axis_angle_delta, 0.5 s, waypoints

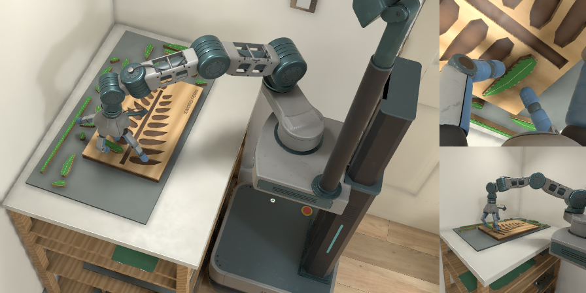R 617 189 61, 8 0 -100, 21 98 2, 36, tips 0 -27 158, 124 0 139, 0 28 158, -124 0 138. Base. Camera 91 1109 1491, 11 -58 -81, -95 -29 8

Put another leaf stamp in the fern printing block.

position: -0.3 -1.8 0.8; rotation: 0.03 0.04 1.00 2.5; gripper: 1.9; thumb: 0.0 0.8 -0.3; index: -0.2 0.0 0.2; middle: 0.0 -1.3 -0.5; ring: 0.2 0.0 0.2
